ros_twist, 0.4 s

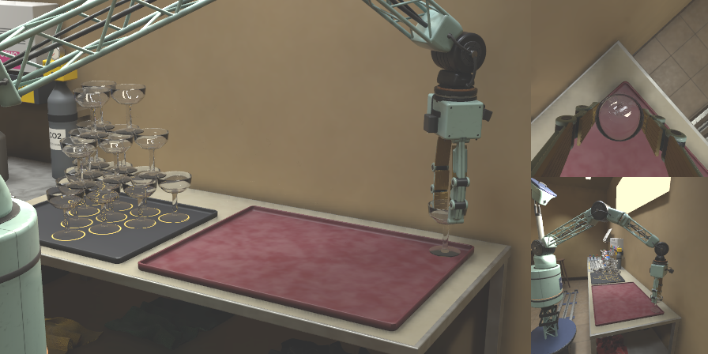R 802 -645 890, 0 0 -100, -83 -56 0, 82. Base. Camera -1003 -1030 1459, 88 40 -27, 42 -91 1

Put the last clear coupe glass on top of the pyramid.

twist: {linear: {x: 0.001, y: 0.002, z: 0.045}, angular: {x: 0.00, y: 0.00, z: 0.00}}
gripper: {position: 0.074}
cmd_vel: {linear: {x: 0.000, y: 0.000}, angular: {z: 0.000}}
